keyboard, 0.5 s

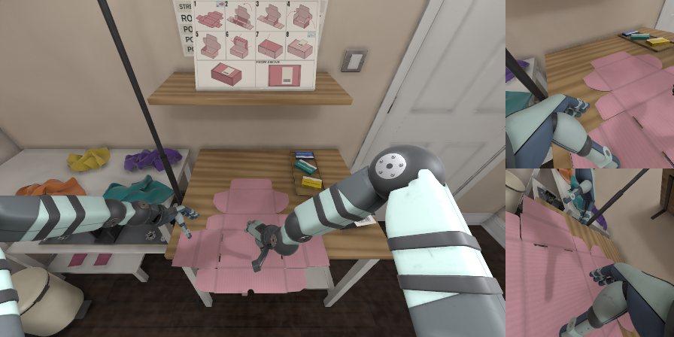R 9 624 321, -4 100 6, -56 -8 83, 81, tips 13 -11 103, 18 89 104, 3 90 105, -11 90 102. L -211 606 372, 57 79 -20, 2 -26 -97, 81, tips 13 11 103, 18 -89 104, 4 -90 105, -11 -90 102. Base. Head 0 42. Camera 1455, 0 67 74, 100 0 0

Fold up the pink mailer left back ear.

R> a16 f38 s12 k1 q2 l1 L> d4 f9 w9 k4 q5 l20
